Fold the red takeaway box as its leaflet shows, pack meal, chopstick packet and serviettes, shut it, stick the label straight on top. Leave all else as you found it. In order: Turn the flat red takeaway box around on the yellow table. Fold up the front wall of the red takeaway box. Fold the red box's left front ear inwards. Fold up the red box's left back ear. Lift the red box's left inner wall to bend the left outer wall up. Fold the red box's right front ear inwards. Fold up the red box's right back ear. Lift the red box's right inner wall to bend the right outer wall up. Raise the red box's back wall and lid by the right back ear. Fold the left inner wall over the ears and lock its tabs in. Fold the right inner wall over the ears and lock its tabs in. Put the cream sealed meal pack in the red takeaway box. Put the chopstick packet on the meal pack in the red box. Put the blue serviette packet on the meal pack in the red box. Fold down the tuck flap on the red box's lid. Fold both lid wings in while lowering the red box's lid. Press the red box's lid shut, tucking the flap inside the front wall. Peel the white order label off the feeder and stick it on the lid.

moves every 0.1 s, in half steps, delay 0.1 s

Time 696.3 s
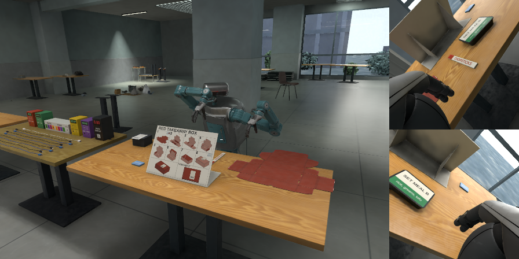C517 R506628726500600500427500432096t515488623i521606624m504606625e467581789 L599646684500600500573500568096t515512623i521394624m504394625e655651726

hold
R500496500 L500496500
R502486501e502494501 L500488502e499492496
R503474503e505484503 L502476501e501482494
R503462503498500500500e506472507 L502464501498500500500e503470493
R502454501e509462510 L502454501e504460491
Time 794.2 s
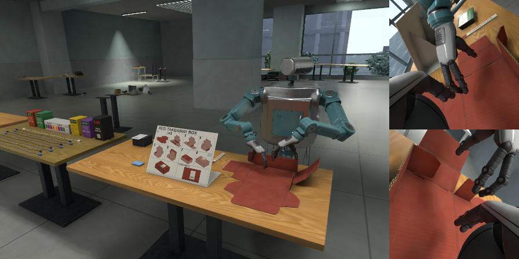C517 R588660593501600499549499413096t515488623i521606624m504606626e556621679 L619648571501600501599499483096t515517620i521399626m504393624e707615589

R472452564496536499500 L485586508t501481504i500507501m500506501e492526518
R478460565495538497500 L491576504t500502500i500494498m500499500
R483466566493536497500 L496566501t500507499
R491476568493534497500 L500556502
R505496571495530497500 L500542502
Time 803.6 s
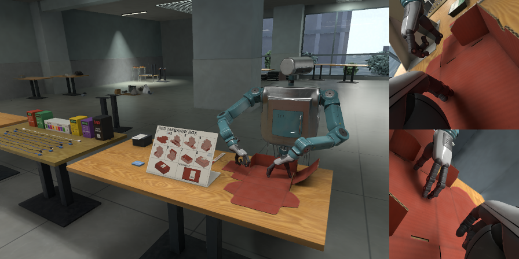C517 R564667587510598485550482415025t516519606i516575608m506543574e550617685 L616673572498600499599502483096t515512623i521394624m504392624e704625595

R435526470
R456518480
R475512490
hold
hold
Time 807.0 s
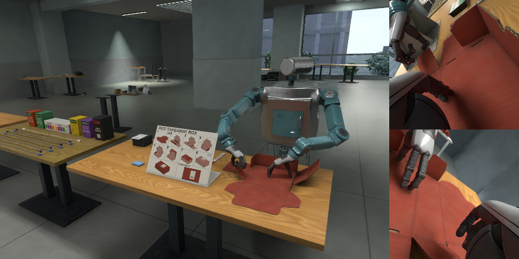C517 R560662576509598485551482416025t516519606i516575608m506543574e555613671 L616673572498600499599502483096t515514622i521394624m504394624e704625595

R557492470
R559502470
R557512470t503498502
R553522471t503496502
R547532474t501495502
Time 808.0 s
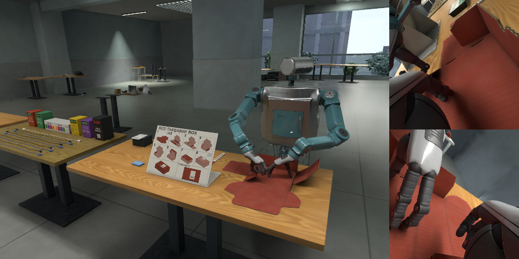C517 R585668563509598485551482416027t518517607i516575608m506543574e568614660 L616673572498600499599502483096t515514622i521394624m504393624e704625595

R512534491
R508528492t499501500
R499512496t499501500
R488492503t499501500
R473470508
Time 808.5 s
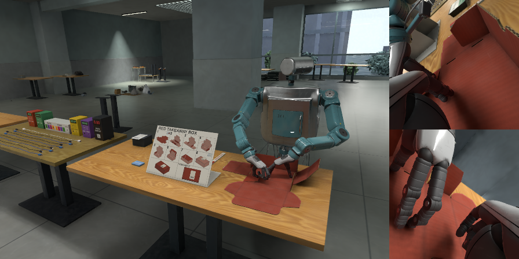C517 R587673562509598485551482416026t516518607i516575608m506543574e573616657 L616673572497600499599502483096t515514622i521394624m504393624e704625595

R462448515e452480524
R455444525
R452450538t501500500
R447462556
R443476571
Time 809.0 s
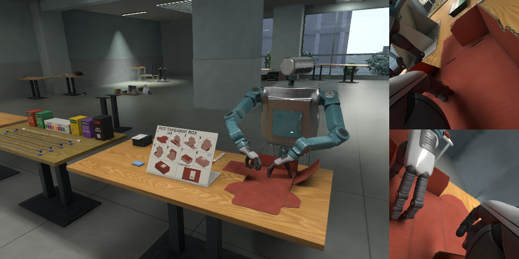C517 R576660569509598484550482416025t516519607i516575608m506543574e561613664 L616673572497600499599502483096t515514622i521394624m504393624e704625595

R441490580
R441502582
R441518582501502498500e460502582
R443532581e468502580
R445540581500502500500
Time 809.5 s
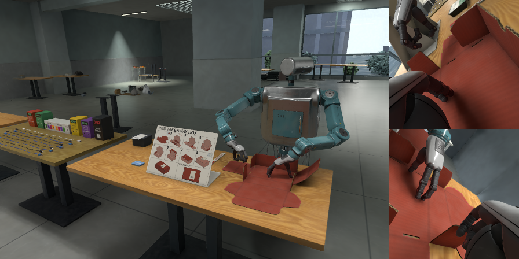C517 R561660591509598484549482415025t516519607i516575608m506543574e548613686 L616673572497600499599502483096t515514622i521394624m504393624e704625595

R447542580500502500500
R447540578
R449538572502502500500
R460530555
R474522537
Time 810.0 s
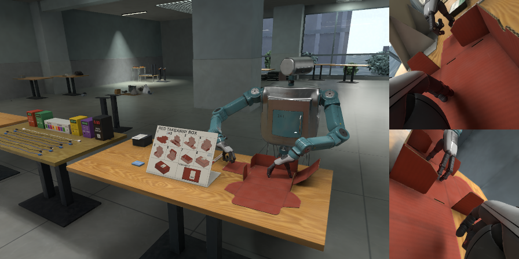C517 R548670611509598484548482414025t516519607i516575608m506543574e543614705 L616673572497600499599502483096t515514622i521394624m504393624e704625595

R486512518
hold
hold
R500502498500502500500
hold
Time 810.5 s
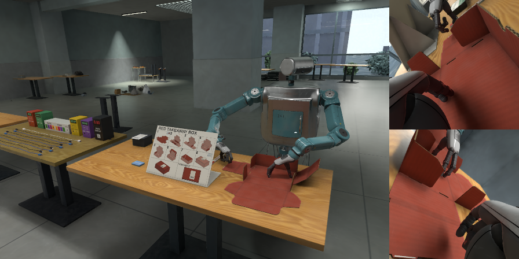C517 R545672615509598484548482414025t516519607i516575608m506543574e543614709 L616673572497600499599502483096t515514622i521394624m504393624e704625595

hold
R499508496
R501512496
R503520493
R504524493500498500500
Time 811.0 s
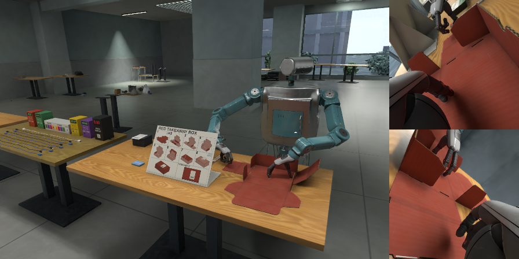C517 R546673614508598484547482414025t516519607i516575608m506543574e543615709 L616673572497600499599502483096t515514622i521394624m504393624e704625595

R506524490
R508520490
R512512489
R514508490
R514508490
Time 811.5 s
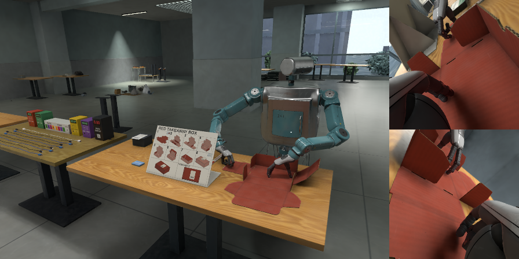C517 R548677613508598484548482414026t516518606i516575608m506543574e545617706 L616673572498600499599502483096t515514622i521394624m504393624e704625595

R516506490
R514502490t502501500
R512496491
R511488493t503503499
R513478493t504504498
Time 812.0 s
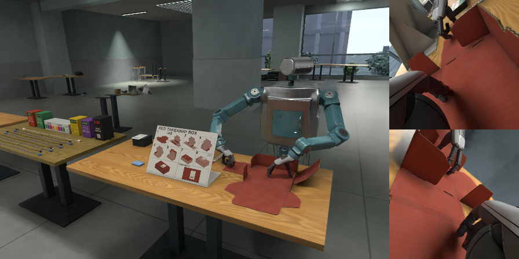C517 R549676612508598485548483414028t514516608i516575608m506543574e545617706 L616673572497600499599502484096t514514622i521394624m504394624e705625595

R514470490500500498500e492482500
R518464488t504505498
R525462484t504505498
R529464483t504505498
R532470480t504505498
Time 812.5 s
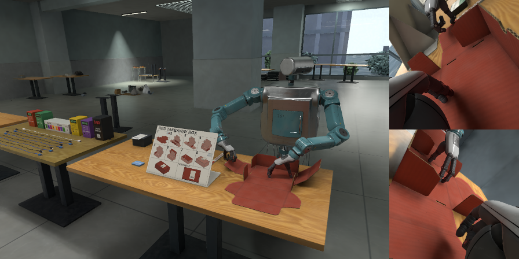C517 R551667611508598484548483414027t516517607i516575608m506543574e543613707 L616673571497600499599502484096t514514622i521394624m503395624e705625595

R529480483t503505498
R516498490t503504498
R498514500
R481528509
R472536513t501500501
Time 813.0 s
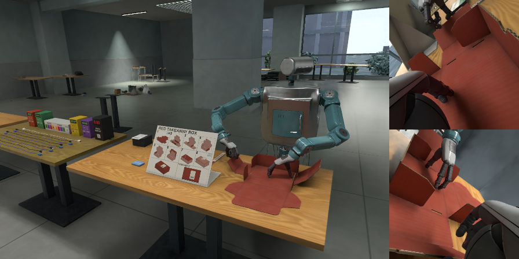C517 R553663610508598484548482414022t518522605i516575608m506543574e542612706 L616673571497600499599503484096t514514622i521394624m503395624e705625596

R474540512500498498500t501499501
R476540512498496499500t500498501
R481540509493494497500t498498501
R489540507493492496500t497498501
R497530503493494496500
